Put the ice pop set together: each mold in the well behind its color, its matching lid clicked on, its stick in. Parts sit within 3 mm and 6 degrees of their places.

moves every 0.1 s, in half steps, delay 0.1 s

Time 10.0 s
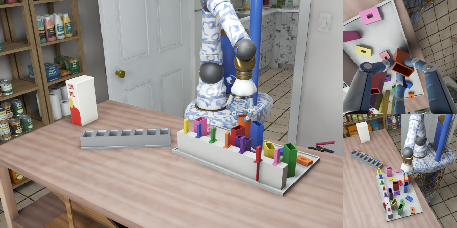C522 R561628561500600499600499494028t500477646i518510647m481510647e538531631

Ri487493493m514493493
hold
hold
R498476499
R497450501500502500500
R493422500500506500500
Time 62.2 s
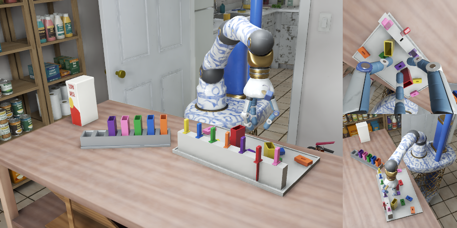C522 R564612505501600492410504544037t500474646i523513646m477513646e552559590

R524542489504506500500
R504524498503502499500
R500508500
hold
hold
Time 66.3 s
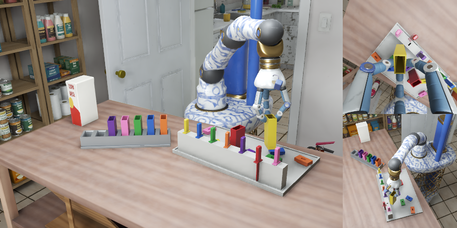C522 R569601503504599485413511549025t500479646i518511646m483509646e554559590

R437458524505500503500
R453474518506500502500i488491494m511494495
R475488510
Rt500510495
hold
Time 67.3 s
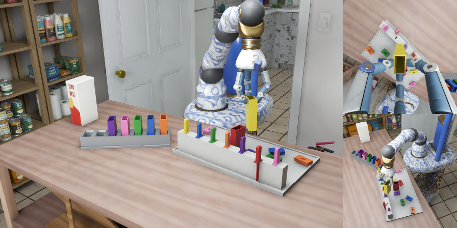C522 R556591508502599488413508549024t500479646i518511646m483509646e547555593

B501454501
B501453501
B501459501
B501471501
hold
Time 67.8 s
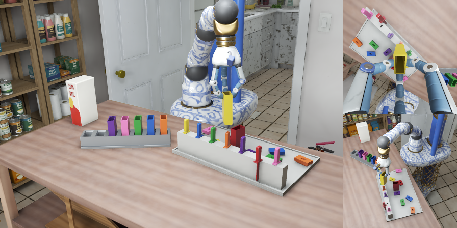C522 R539590520503599487413508549024t500479646i518511646m483509646e530555605

hold
hold
hold
hold
hold
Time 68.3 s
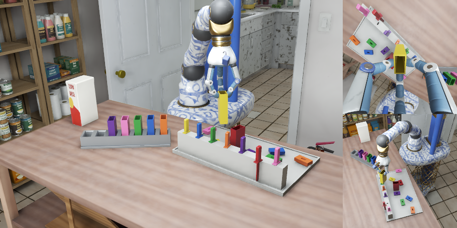C522 R536590522503599488413508548024t500479646i518511646m483509646e527555607

hold
R477500509
R452500520
R427500530502500501500
R411502536504500500500
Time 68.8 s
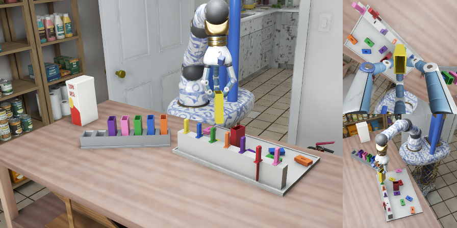C522 R531591524503599488413508548024t500479646i518511646m483509646e525551610

R402504540
R396502541503502499500
R397502544503502502500
R396504541
R398504542503500502500
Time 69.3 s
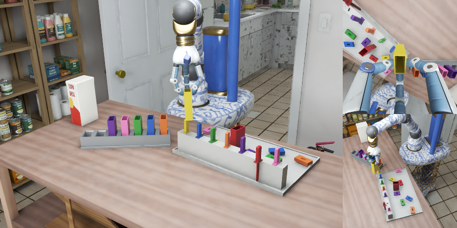C522 R506591534502599490413507549024t500479646i518511646m483509646e516543619

R398502542504500500500
R398502542
R397502539
R398502542503502502500
R398504542
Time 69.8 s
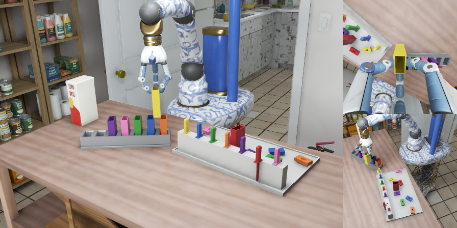C522 R480592545502600492413505549024t500479646i518511646m483509646e508540625

R399504540504500500500i488490494m510493495
R399504540504500500500
R399504540
R399504540503502502500
R398504542
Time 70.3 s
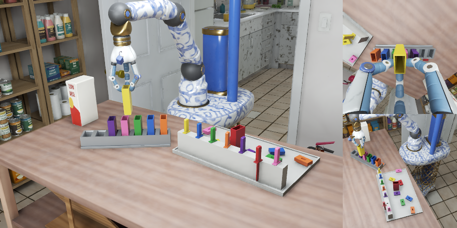C522 R453594555501600495414504550024t500479646i518510646m483509646e497543625

R399510540503500502500
R408530537
R421552531502500501500
R451574521
R477586509
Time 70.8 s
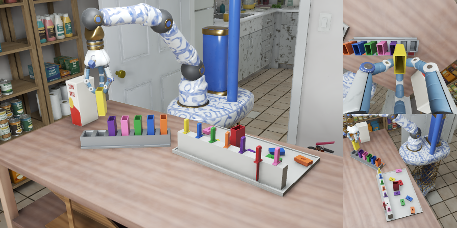C522 R428600565501600497414502551024t500479646i518510646m483509646e485549623

R496574502501500503500
R500552500
R502526501
hold
hold
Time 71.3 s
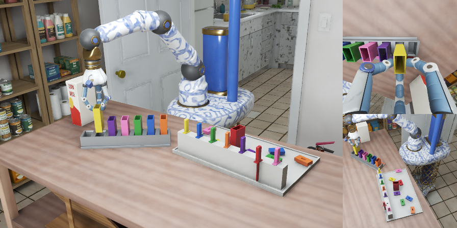C522 R425616567500600498414501551024t500479646i518510646m483509646e485549623

Ri488490493m509494495
hold
hold
R500504500
R500510500498500499500
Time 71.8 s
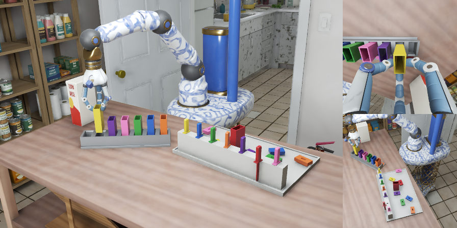C522 R425616567499600498414501551024t500479646i518510646m483509645e485549623

R500516500
R499522502
R500534500
R500544500
R500542500t501511495m509495496
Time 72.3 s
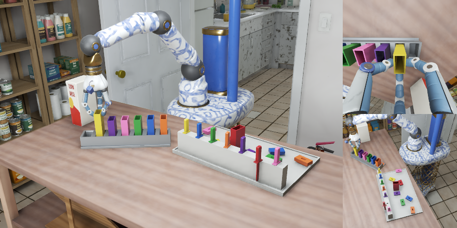C522 R425622566500600497414501551024t500479646i518510646m483509645e484550623

R502534501
R502518501499500502500
R500506500
hold
hold
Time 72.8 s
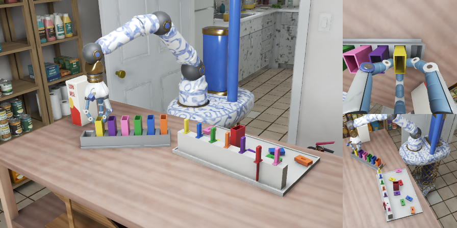C522 R425628566499600497414501551024t500479646i518510646m483509645e484550622

Rt500506498i494495497m504497498
Rt500500501i499500500m501500500
Rt500499500i501500500m499500500
Rt500498500i501501500m499501500
Rt500498499i502501500m498501500
Rt500497500i502501500m498502500
Rt500498500i502501500m498501500
Ri502501500m497502500
Rt500499500i502501500
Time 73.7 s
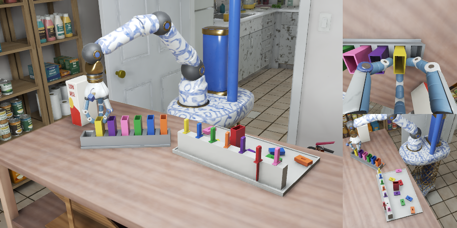C522 R425628566499600497414501551033t500475646i521512646m480511646e484550622

Rm497502500
R500488500
R500466500
R519452496t500499500m499501500
R551452487500498500500m500500501
R582462478
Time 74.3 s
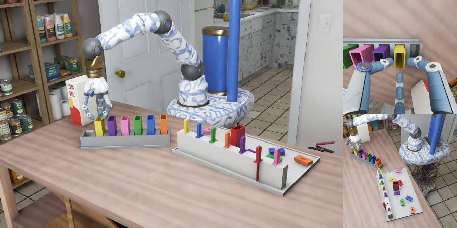C522 R426623566499600497414501551037t500474646i523513646m477513646e486549623

R601474474502496501500
R610482472502496501500
R612488469502496501500
R612490469502496501500
R612490469502496501500
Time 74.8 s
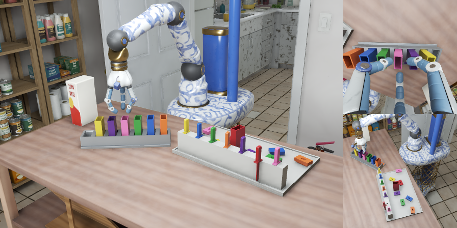C522 R452616559498600497412500548037t500473646i523513646m477513647e499541627

R612490472502496501500
R612492472503496499500
R612492469501496498500
R610492468500496500500
R611492470502494501500
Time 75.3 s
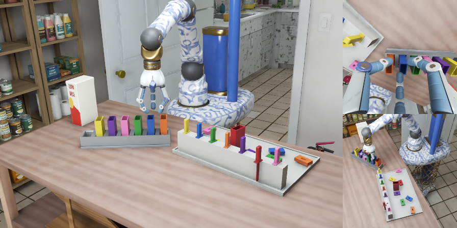C522 R481614552497600499411498545037t500473646i523513646m477513647e510538628

R614492470502494501500
R612492469
R612492469500496500500
R611492470500496500500
R612494469502496501500
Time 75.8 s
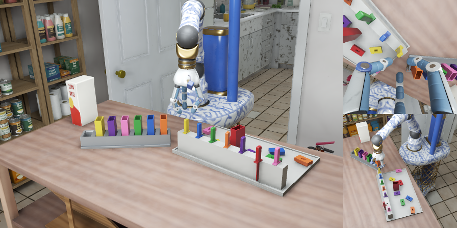C522 R508612545496600499409497541037t500473646i523513646m477513647e520540624

R614498470502496501500
R614502470500494500500
R608512471500496500500
R600526473500496500500
R575538479
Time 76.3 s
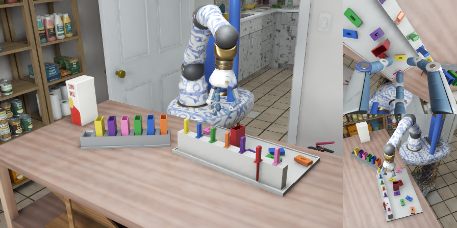C522 R540612536495600500407495537037t500473646i523513646m477513647e530547616

R540542490500498500500
R514534497
hold
hold
R499500502
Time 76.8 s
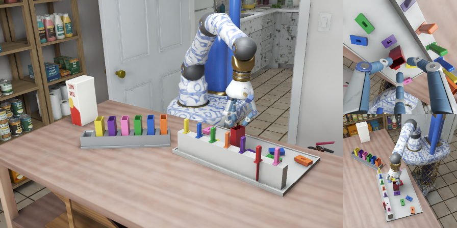C522 R551620533494600501407495536037t500473646i523513646m477513647e535552611

hold
hold
hold
R499516502498500499500t500497500i503502500m497502500
R500532504
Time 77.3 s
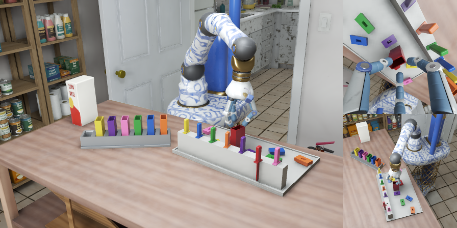C522 R550621533495600500407495536037t500473646i523513646m477513647e535551612

R500538504
R499532502
R500518500
R500506500
hold
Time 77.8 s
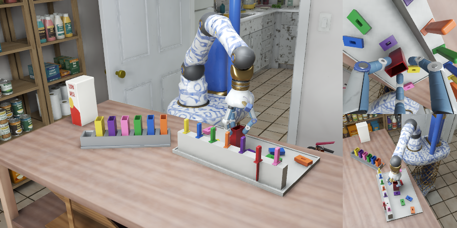C522 R551628534495600500407495536044t500470646i526515646m474515647e535551612

hold
Rt500502500i498499500m503498500
Rt500504500i496498500m505497500
hold
Rt500504500i496498500m505497499
Rt500504500i496497500m505497499
Rt500504500i496497500m505497500
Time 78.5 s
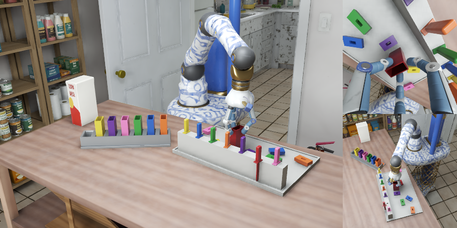C522 R551628534495600500407495536033t500475646i522513646m479512647e535551612

Rt500504500i496497500
Rt500501500i498499500m501499500
Rt500504498i494497497m506497497
Rt500507496i490494494m510494494
Rt500509496i488493494m512493494
hold
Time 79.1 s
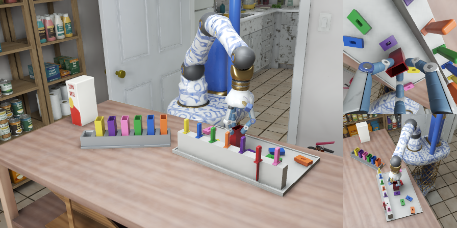C522 R551628534495600500407495536027t500477646i519511646m482510646e535551612

hold
R500476500t500509497i489494495m511493494
R500448500m512493494
R497420501498500499500
R494402501t500510496
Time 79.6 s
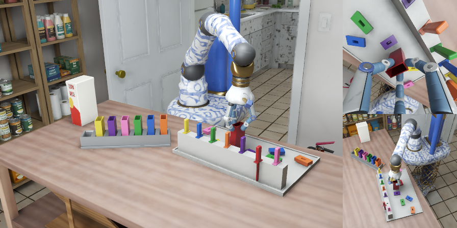C522 R551623534495600500407495536026t500477646i518510646m483510646e535551612

R483394504498498499500
R470396507498494499500
R448406512499490502500
R429420515499488502500
R411440517499484502500
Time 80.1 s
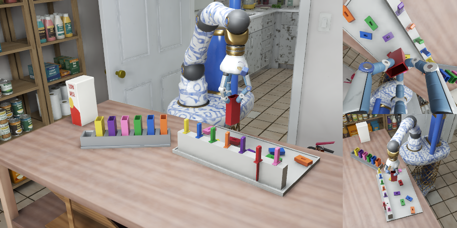C522 R544598535496600498405497532026t500478646i518510646m483510646e532547616

R399462522499482502500
R392480524501480503500
R391492523501480503500
R391500523500480504500
R390500525498480503500
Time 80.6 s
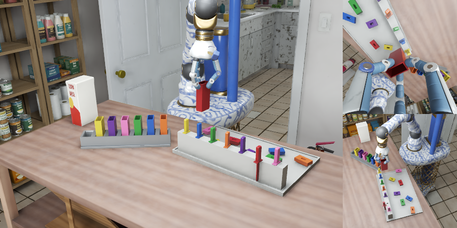C522 R521588540495600496402496518026t500478646i518510646m483510646e521541623

R390500525498480503500
R391500523500480504500
R391500523500480504500
R391500523501480503500m511492494
R390500525501480503500
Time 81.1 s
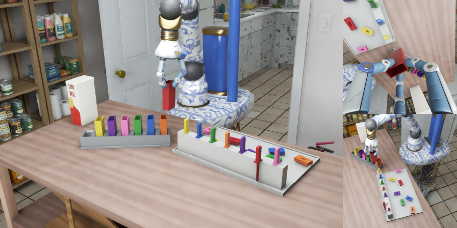C522 R490589546492599493400492498026t500478646i518510646m483510646e512537629

R391502523500480504500
R391502523500480504500
R391500523500480504500
R391500523500480504500
R392502524500480504500
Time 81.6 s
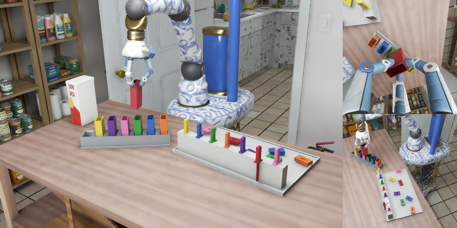C522 R464589552491599492402490482026t500478646i518510646m483510646e503539629

R392502524500480504500
R391506523500480504500
R391516523500480504500
R396528522502480504500
R407548520504482500500
